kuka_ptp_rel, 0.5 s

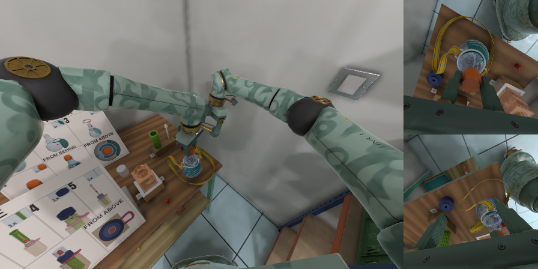R joints 89 15 -85 53 -116 104 68, 586 -93 982, -11 22 -97, -89 -45 0, 90. L joints 110 1 -121 80 130 -79 147, 486 -4 964, 3 7 -100, -79 61 2, 35. Torso joints 352. Base. Camera 142 -10 1391, 70 -8 -71, -12 -99 0

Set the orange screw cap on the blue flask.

R: PTP_REL {A1 0.02, A2 -0.04, A3 -0.01, A4 -0.14, A5 0.02, A6 0.03, A7 -0.11}
L: PTP_REL {A1 -6.16, A2 5.05, A3 8.99, A4 3.00, A5 -9.10, A6 -4.53, A7 -42.46}
L: GRIP(24.7)
